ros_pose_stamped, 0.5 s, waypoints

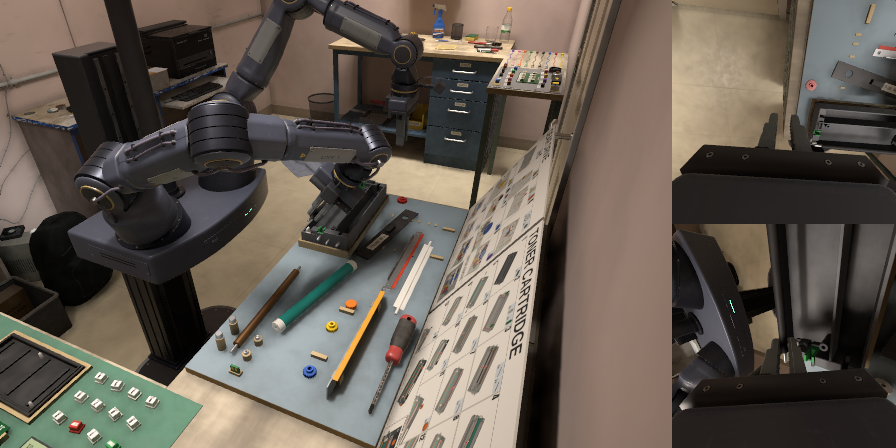R 400 28 92, -58 -4 -82, 82 -2 -58, 11. L 500 344 166, 1 -1 -100, 1 -100 1, 18. Base. Camera 818 -738 636, -36 75 -55, 91 42 -2
right_pose: {position: {x: 0.3999, y: 0.0280, z: 0.0916}, orientation: {x: -0.676, y: -0.672, z: 0.227, w: 0.200}}
right_gripper: {position: 0.0109}
left_pose: {position: {x: 0.5001, y: 0.3438, z: 0.1663}, orientation: {x: 1.000, y: 0.003, z: 0.003, w: 0.003}}
left_gripper: {position: 0.0176}
base: {forward: 0.0000, left: 0.0000, turn_left: 0.000}

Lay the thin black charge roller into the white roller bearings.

right_pose: {position: {x: 0.4009, y: 0.0277, z: 0.0892}, orientation: {x: -0.677, y: -0.673, z: 0.221, w: 0.200}}
right_gripper: {position: 0.0071}
left_pose: {position: {x: 0.5002, y: 0.3436, z: 0.1663}, orientation: {x: 1.000, y: 0.003, z: 0.003, w: 0.003}}
